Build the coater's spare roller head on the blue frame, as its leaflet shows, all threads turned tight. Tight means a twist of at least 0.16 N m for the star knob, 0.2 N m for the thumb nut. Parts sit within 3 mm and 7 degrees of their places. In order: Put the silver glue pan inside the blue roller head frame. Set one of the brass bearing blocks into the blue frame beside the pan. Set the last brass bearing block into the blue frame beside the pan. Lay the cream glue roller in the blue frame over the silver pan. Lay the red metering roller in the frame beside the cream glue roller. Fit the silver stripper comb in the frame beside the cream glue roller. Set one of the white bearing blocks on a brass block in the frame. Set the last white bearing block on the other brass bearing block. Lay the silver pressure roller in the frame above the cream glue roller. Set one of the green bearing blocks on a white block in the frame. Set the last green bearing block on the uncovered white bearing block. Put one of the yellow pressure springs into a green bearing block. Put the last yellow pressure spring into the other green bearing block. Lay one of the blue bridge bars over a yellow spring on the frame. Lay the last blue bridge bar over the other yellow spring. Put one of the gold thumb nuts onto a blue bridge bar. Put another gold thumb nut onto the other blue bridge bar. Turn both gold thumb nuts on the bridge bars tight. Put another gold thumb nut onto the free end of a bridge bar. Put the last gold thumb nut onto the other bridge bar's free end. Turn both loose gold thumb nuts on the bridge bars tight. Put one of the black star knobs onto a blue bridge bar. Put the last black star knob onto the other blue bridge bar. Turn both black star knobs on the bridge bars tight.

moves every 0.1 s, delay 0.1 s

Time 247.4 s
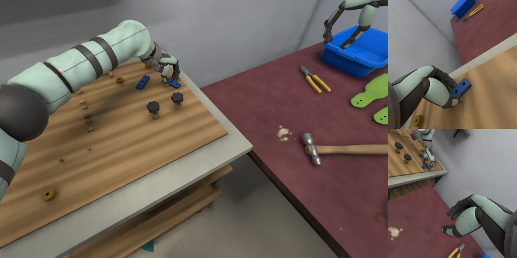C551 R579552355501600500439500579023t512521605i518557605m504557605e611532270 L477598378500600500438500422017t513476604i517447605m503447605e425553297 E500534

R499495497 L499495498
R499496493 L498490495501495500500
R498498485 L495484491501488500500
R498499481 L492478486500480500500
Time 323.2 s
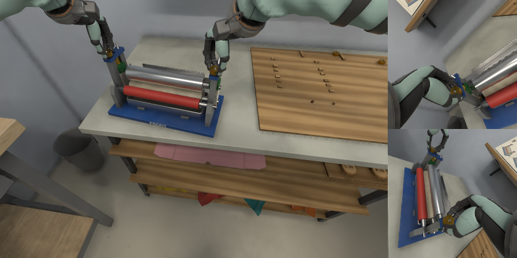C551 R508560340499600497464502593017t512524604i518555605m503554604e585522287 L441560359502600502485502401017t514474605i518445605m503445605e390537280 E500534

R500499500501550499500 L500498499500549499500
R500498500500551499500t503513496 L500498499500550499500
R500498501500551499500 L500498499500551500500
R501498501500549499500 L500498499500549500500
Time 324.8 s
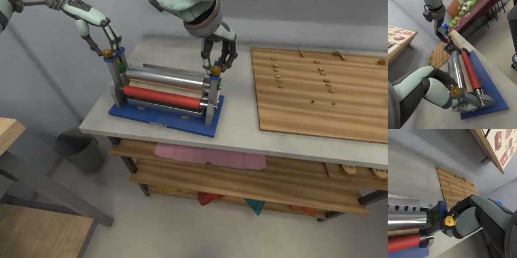C551 R509560341498600501581501558021t512521604i518555605m503554604e552503284 L441560359503600498401503489020t512476604i519443606m503444605e409540292 E500534

R501497498499453500500t500497500i500503500m500503500 L501496497500452500500t500505500i500495500m500495500
R501497498500449501500i500503500m500503500 L502496498500449500500i500496500m500497500
R501496498500449501500t501498500m500503500 L503496499501449499500i499498500m500498500
R502497498500449500500i500502500m500503501 L502497499501449499500
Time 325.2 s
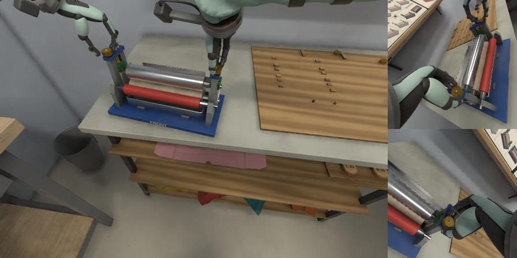C551 R508559340498600499528502596026t512519604i518558605m503558604e571510286 L441559358502600499429501430028t512480604i519439606m503439605e393542283 E500534

R502499499500448500500 L501498499500449499500
R501500499500448501500 L502498499500449500500t501501500
R501500499499449501500i500501500m501500500 L502498500500449500500
R502500499499449501500 L501499500500449500500
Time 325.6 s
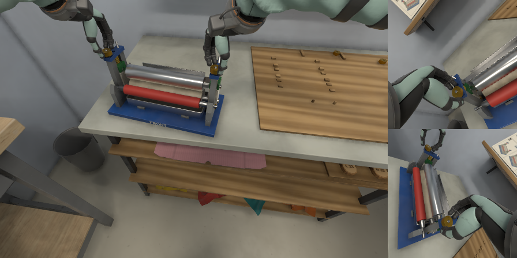C551 R508559340500600498452502587029t512518604i518560605m503561605e586524287 L441558359502600502499502400030t512481604i518439606m503439605e391535281 E500534

R501500499499448501500 L500500499500448500500
R500500499500448500500 L500500499500448500500
R500501499500450500500 L500499499500450500500
R500501498500458501500 L500499499500458501500
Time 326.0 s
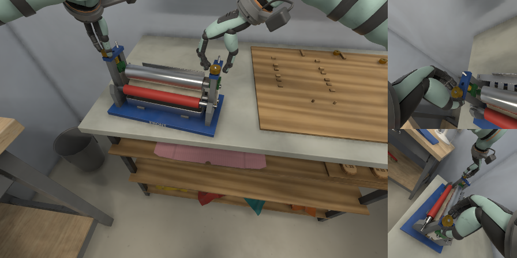C551 R509559340502600498404502528030t512518604i518561605m504561605e584535291 L441559359501600503570502428030t513482604i518439606m503439605e404526287 E500534

R500500498501469501500 L500499498500468501500
R500499498501483500500 L501498498500482500500
L501497498
hold
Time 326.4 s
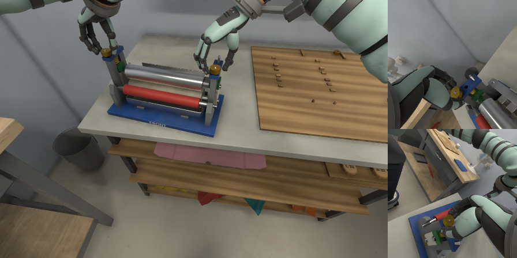C551 R509560340501600499402501480030t512518604i518561605m504561605e575538294 L441559359498600503595503469031t513482604i518439606m503439605e418520290 E500534

hold
Rt500502500i500498500m500498500 L500499498500501500500t500498500i500504500m500503500
R500499499500502500500t500508500i500493500m500492500 L500499499500503500500t500492500i500506500m500505500
R500499499500506500500t500501500i500498500m500499500 L500499499500505500500t500490500i500506500m500505500
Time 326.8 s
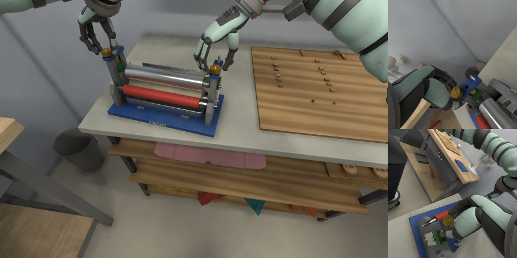C551 R509560340501600499402501480029t512518604i518560605m504560605e575538295 L441559359498600503595502469030t513482604i518439606m503439605e418520290 E500534

R500498498500510500500t501506499i500497499m500499499 L500499498500509500500t500496500i500506500m500505500
R500498498500519500500t500502500i500501500m499500500e513496495 L500498498500519500500t500502500i500506500m500505500
R500499499500529500500t500503500i500501500m499500500 L499498498500529500500t499499500i500502500m500501500
R500498499500538499500t500500501i500502501m500501501 L499499497500539500500t499493498i500504498m500501499
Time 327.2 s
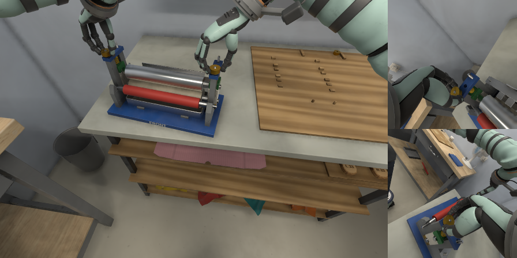C551 R508560340501600498400501497021t513524604i518557605m504557605e579538293 L441559359499600503588502453020t514478605i518445606m503445606e413522289 E500534

R499499499500546500500t500503500i500498500m501500500 L500499497500546500500t500487497i500506498m500501499
R499498499500549500500t501508498i500495499m501498499 L501498498500549500500t501487496i500508497m500502498
R499498498500549500500t502513496i500492498m500496498 L500498498500550500500t501488497i500509497m500503499e471522487
R499498499500550500500 L500498498500550499500t501490498
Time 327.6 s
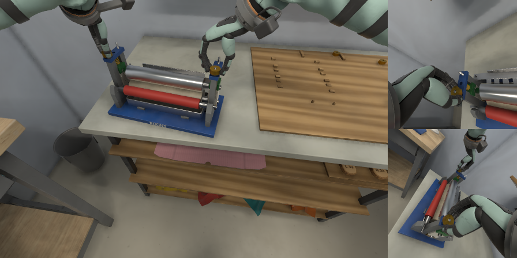C551 R509560340501600497420502559021t512523605i518557605m504557605e587531288 L441560359500600503541502409018t513476604i518445606m503446605e397531284 E500534

R500498500501550501500t502513496i499492498m500496499 L500498498500550499500t501492498i499508498
R500498500501550500500 L500498498500550500500t501490498i499509498
R500498500500550500500m500497500 L500498498500550500500t502489497i499510497
R500498500500550500500 L500498499500550500500t502488496i499512496m501504498
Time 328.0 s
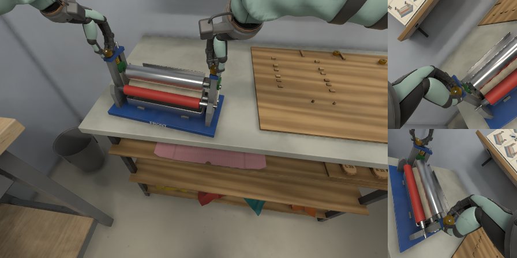C551 R508560340499600498482502598018t511524604i518555605m504555604e582517286 L441560359503600501467502406018t513475604i518444606m503446605e389539280 E500534

R501498500500550499500t504513496 L500498499500550500500
R501498500500550499500 L500498498500550500500
R501497500500549499500 L501498498501548500500
R501497500500541499500 L501498498501540500500
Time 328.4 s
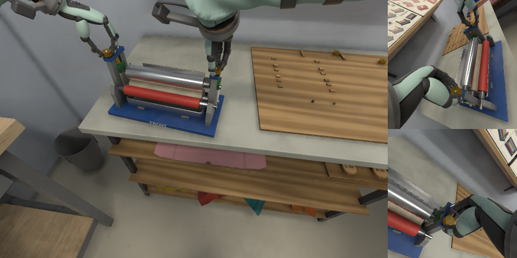C551 R508560340497600499555502584018t511524604i518555605m503554604e563505285 L441560359503600498411502455017t513474604i517444606m503445605e398543286 E500534

R501497499500530499500 L501497497501530501500
R501497499500517500500 L501498497500517501500
hold
Lt500491497i500510497m500503499
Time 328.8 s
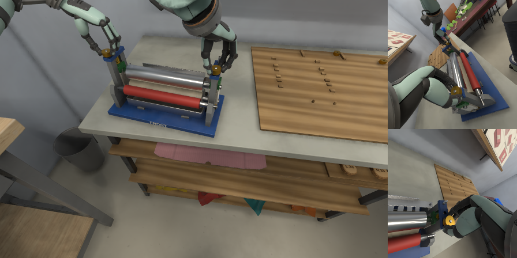C551 R509560340497600501587502550018t510524604i517554605m503554605e549502283 L441560359504600498400504500017t514475604i517444605m503446605e413539293 E500534

Lt501489497i500511497
Rt504511497i500496499m500498499 Lt501491498i500509498
R501497499500498500500t501504500i500499500m500499500 L501497497500497501500t500497500i500503500m500501500
R501497499500494500500t500499500i500501500m500501500 L501497497500494501500t500501500i500499500m500499500
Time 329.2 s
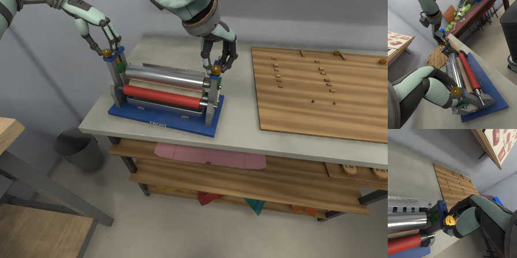C551 R509560340498600501587502549018t510524604i517554605m503554605e548502283 L441560359503600497400503501017t513475604i517445605m503446605e414538293 E500534

R501496499499485500500t500499500i500501500m500502500 L501497497500485501500i500498500m500498500
R500496499499476500500t500499500i500502500m500502500 L501496498500475500500t501501500m500498500
R500496498500467500500t500498500i500503500m500503500 L502495498501466500500t501502500i500497500m500497500
R501497498500460500500t500497500i500503500m500503500 L502496499501460500500t501504500i500496500m500496500
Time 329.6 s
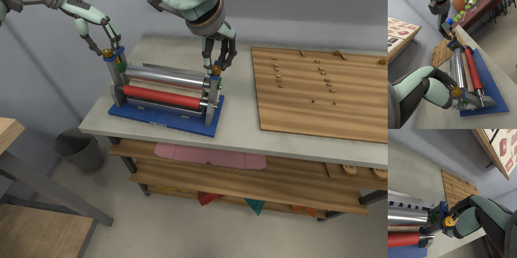C551 R508559341498600500574502567022t510521604i518555605m503556605e555502284 L441559359503600498402502479021t513477604i517443606m503444605e405541290 E500534

R502498498500457500500m500503500 L502497499500458500500m500497500
R502499498500457500500t501498500i500502500 L502499500500457499500t500503500
R501500499499457500500t502499500m500502500 L501500500500457499500t499502500m500499500
R500501499499459501500t502499500i500502500 L500500500500459500500
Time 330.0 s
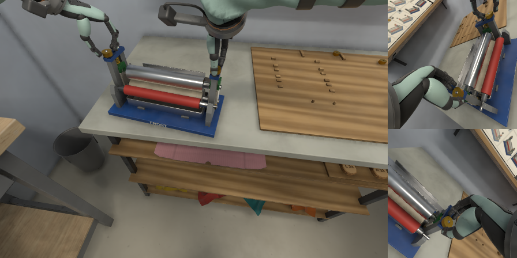C551 R508559340499600499520501598028t510519604i518558605m503559605e573510286 L441559359503600500434502425029t514481604i517439606m503440605e392541282 E500534

R501501499500466501500 L500500500501466500500m500499500
R502500499500474501500t501500500 L501500499501475499500
R501500498500486500500t501500500 L500499499500486499500
R500499498500496500500
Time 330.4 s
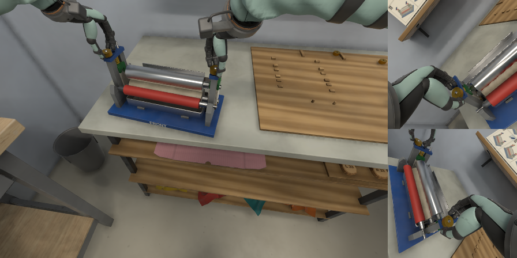C551 R508560340499600498468501595030t512518604i518560605m503560605e584520287 L441560360503600502480503402030t513482604i517439606m503440605e390537280 E500534

hold
R500499499
Rt500503500i500499501m500498501 Lt500497500i500505499m500502500
Rt500505500i500497501m500496501 Lt500495500i500507499m500504500
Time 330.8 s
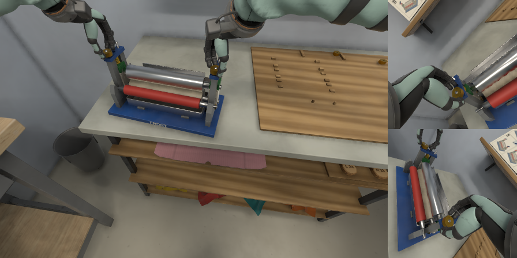C551 R508560340499600498465501594030t512518604i518560605m503561605e585521287 L441560360503600502484503401030t513482604i517439606m503439605e390537280 E500534

Rt500505500i500496500m500495500 Lm500504500
Rt500505500i500494500m500494500 Lt500501500i500504500m500504500
Rt500502500i500496500m500498500 Lt500501500i500503501m500504501
Rt501507498i500495499m500498499 Lt500493499i500502500m500501500
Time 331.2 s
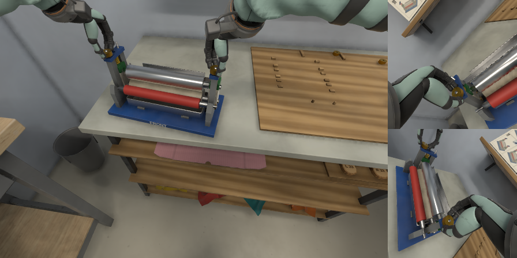C551 R508560340499600498465501594022t512522605i518557605m503556605e585521287 L441560360503600502484503401023t513480605i517445605m503443605e390537280 E500534

Rt502518494i500490496m501496497 Lt501481495i500509497m501503498
Rt503528488i499483493m501492496 Lt503471489i500515493m501506496
Rt503528488i499483493 Lt503470488i500517493m500507497
Ri499482493m500492497 Lt503471488i499518493m500507498
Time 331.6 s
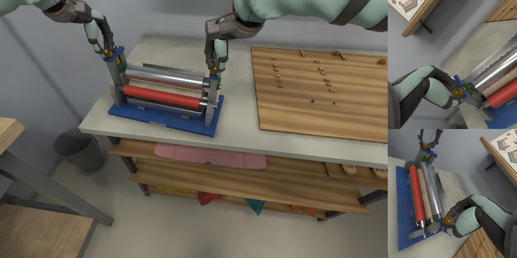C551 R508560340499600498465502594017t512525604i518554605m504553604e585521287 L441560360503600502484503401018t513477604i518447605m504447604e390537280 E500534

R500498500500504500500 L500498500500504500500
R500498500500522500500 L501498500500522501500
R499498500500542500500 L500498500500541501500t503472489
R499498500500551500500t504525490i499483494m500493498 L499498500500550499500t503475490i500516494m501505498
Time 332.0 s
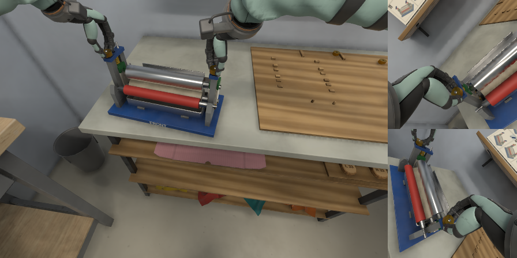C551 R508560340499600498479502598016t512525604i518554605m503553604e582519287 L441560360502600501470502405016t513476604i517447605m503448604e390538280 E500534

R500498501500552500500t505524490i499484494m501494498 L500499500500552499500t502477492i500514495
R501498501500552499500t506523491i499486495 L501499501500553500500t500480493i499512496m500503499
R501498500500551499500t507521493i499488496m501494498 L501498500501552500500t498482494
R501498500501543500500t508520493i499490496m500495498 L502499500501543499500t496483494m500502499
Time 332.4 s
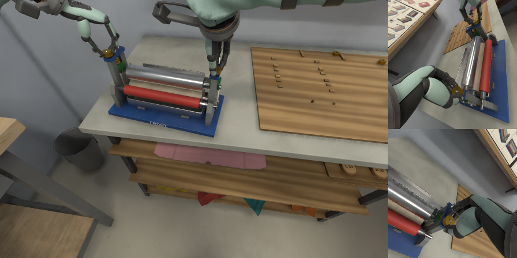C551 R508560341498600499553502585016t509525604i518553605m504553604e563506286 L441560360503600498412502452016t517476604i518446605m504448604e398543287 E500534

R501498500501532500500t509519494i499490497 L502498500500532500500t493485495
R501498499500517500500t511518494i499491497 L502498499500518501500t491485495
R502498499500506500500 L502499498t490482494i500516494m500502499
R501498500 Lt490480493i500517494m500503499
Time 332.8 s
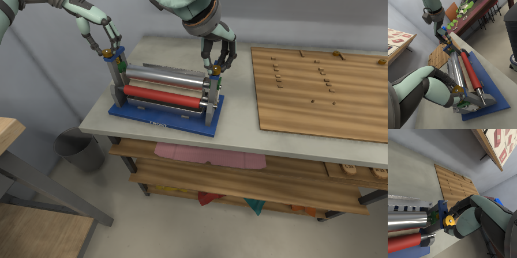C551 R508560341497600500586502551016t507525604i519553605m504554605e549503284 L441560360503600497400503499016t520475604i517445605m504449604e416537294 E500534

Rt512519494i498490497 Lt489479492i500517493
Rt512520493i498489496m500493497
Rt510516495i499492497m500495498 Lt495486495i501513495
Rt503505499i500497499m500498499 Lt497495499i501505499m500501500
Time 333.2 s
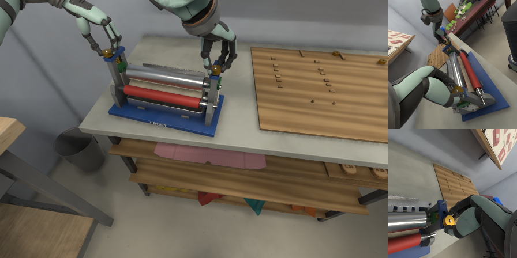C551 R508560341498600501587502550017t508524604i518553605m504554605e548503284 L441560360503600498400503499015t520475604i516445605m503449604e416537295 E500534

Rt499500500i501500500m500501500 Lt500501500i500499500m500499500
Rt500499500i500501500m500502500 Lt499501500m500498500
Rt501499500i500503500m500502500 Lt499502500i499498500m500497500
Rt502498500i500503500m500503500 Lt498502500i500498500m500497500
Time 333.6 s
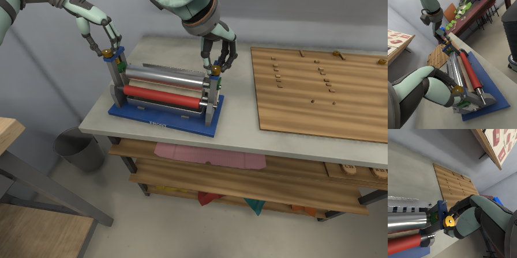C551 R508560341498600501587502550019t506522604i519554605m503555605e548503284 L441560360502600498400502499018t522477604i517444605m503448604e416537294 E500534

Rt503495500i500505500m500505500 Lt497505500i500495500m500494500
Rt505495500i500505500 Lt493505500i501496500m500494501
Ri499504500 Lt493504500m500495501
Rt503499500 Lm500497501
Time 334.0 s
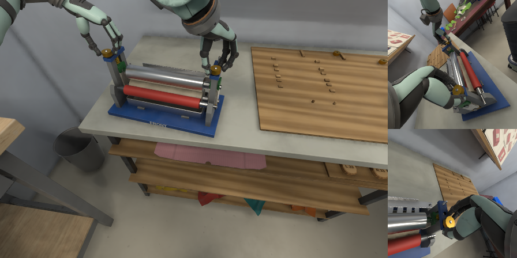C551 R508560341498600500587502549028t509518604i519558605m503559605e548502283 L441560360502600497400502500027t519481604i516440605m503443604e416537294 E500534

Rm500501501 Li501500500m500498501
Lt498500500
hold
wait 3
Rt501501501 L502498495
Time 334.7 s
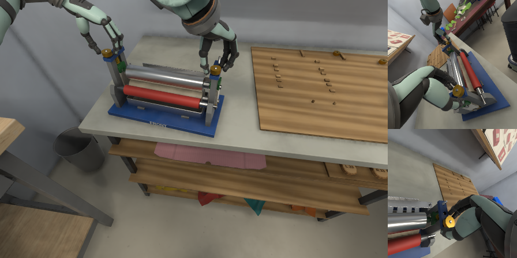C551 R508560341498600500587502549031t512517604i518560605m503561606e548502283 L441560360502600498400502500031t513482604i518439605m503439605e416537294 E500534

hold
L502498496
hold
hold
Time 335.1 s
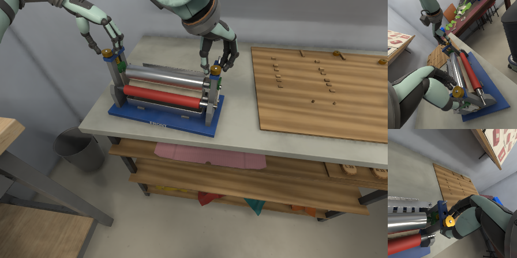C551 R508560341498600500587502549030t513518605i518560605m503561606e548502283 L441559360502600498400502500031t513482604i518439605m503439605e415537294 E500534

R501498498500490500500 L501498497500491500500
R501497498500478500500 L501497497500479500500
R501496498500465500500 L501496497501465500500e460518484
R500496498500454500500 L501496497501454500500
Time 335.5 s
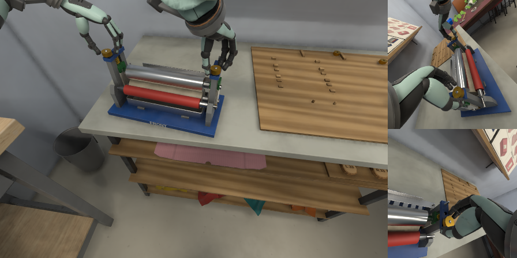C551 R508560340498600500573502568030t513518605i518560605m503561606e553503284 L442559359502600498403502477031t513482604i518439605m503439605e408540291 E500534

R501497498500449500500 L502496498500449499500
R502498498500448501500 L502497498500448499500
R502500499500449501500 L502499499501448500500
R501501499500450501500 L501500499501450500500
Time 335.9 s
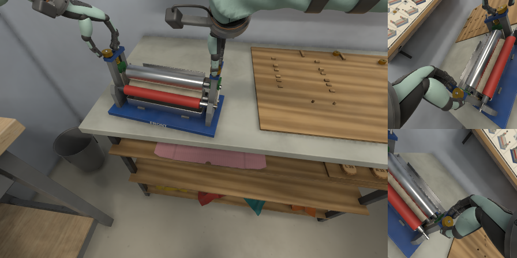C551 R508559340499600498505502600030t513518605i518560605m503561606e574512286 L442559359502600500446501416031t513482604i518439605m503439605e392542282 E500534

R501501499500458501500 L501500499500458499500
R501501499500469501500 L501500499500469499500
R500501499500483501500 L500499499501483500500
R500500499500494500500 L500498499501494500500
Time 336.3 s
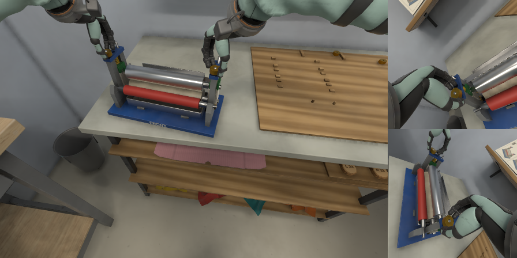C551 R508560340499600498451501587030t513518605i518560605m503561606e586524287 L442559359502600502499502400031t513482604i518439605m503439605e391536281 E500534

hold
hold
hold
hold
L500499500
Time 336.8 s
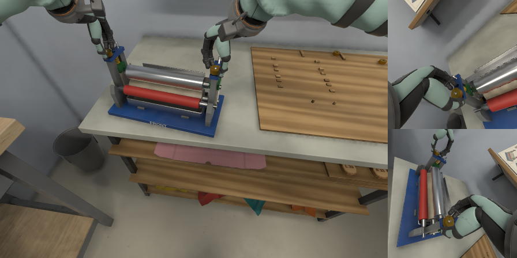C551 R508560340500600498449502586030t513518605i518560605m503561606e587525287 L442559359502600503502503400031t513482604i518439605m503439605e392535281 E500534

hold
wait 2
Rt500506500i500496501m500494500 Lt500495500i500505500m500505500
hold
Rt500506499i500496500m500494499 Li500505500m500505500
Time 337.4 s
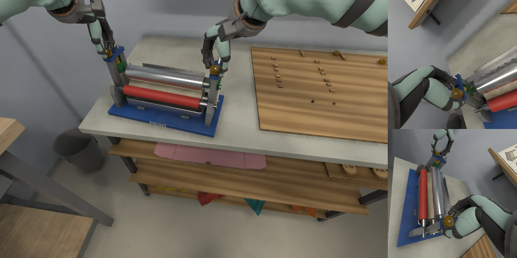C551 R508560340500600498449502586029t513519605i518560605m503560606e587525287 L442560360502600503502503400030t513482604i518439605m503440605e392535281 E500534

Rt500502499m500499499 Lt500501500i500505500m500505500
Rt500508498i500495499m500498499 Lt500494499i500503499m500501499
Rt501516495i500490497m500496498 Lt501484496i499509497m500504498
R500498499t501515496i500492498m500496499 Lt503473491i499514495m500506497
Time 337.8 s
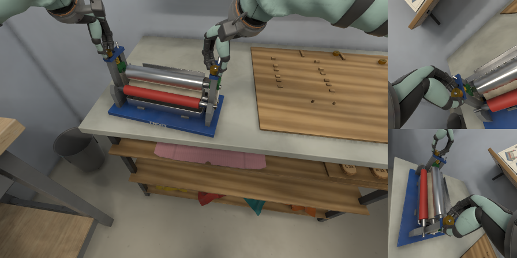C551 R508560340500600498449502586020t513523604i518556605m503555605e587525287 L441560360502600503502503400022t513481605i518446605m503446605e392535282 E500534

Rt501516495i499492497m500496499 L500498500t503471489i499515494m501507497
Rt501518494i499490497m500495499 Lt503471488i500516494m501508497
R500498500500501500500t502519493i499489496m501495498
R500498500500511500500t502520493i499488496m501494498 L500498500500511500500t503471488
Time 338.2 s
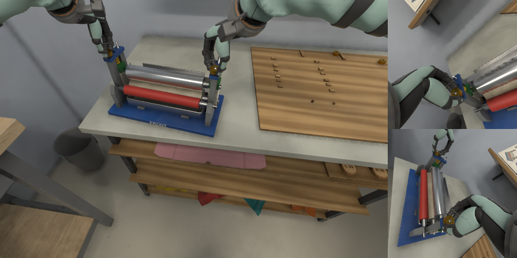C551 R508560340500600498449502586017t513525604i518554605m503554605e587525288 L441560360502600503502503400017t513478604i518449604m504448604e392536282 E500534

R500498500500531500500t502523491i499486495m501493497 L501498501499531500500i498515494
R500498500500546500500t503524491i499485495m500492497 L500498501500546500500t503473489i497512495
R501498501500551500500t505527489i499484494m500490496 L500498501501552499500t501476491i498510496m500506498
R502498501500552500500t508527488m500488495 L500498501500552500500t497478492i499509496m500505498
